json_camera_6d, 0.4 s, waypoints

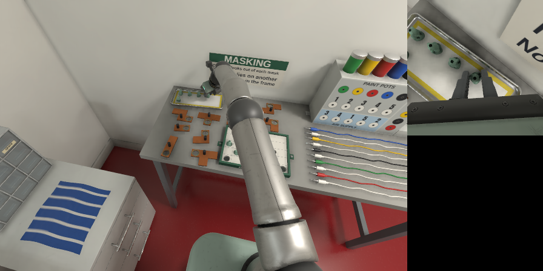R 23 -220 1030, -25 23 94, 84 -43 33, 21. Camera 703, 0 -61 -79
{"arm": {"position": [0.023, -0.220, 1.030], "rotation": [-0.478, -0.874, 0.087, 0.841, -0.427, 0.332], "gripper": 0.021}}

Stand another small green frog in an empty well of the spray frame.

{"arm": {"position": [0.023, -0.231, 1.015], "rotation": [-0.478, -0.874, 0.088, 0.841, -0.426, 0.332], "gripper": 0.015}}
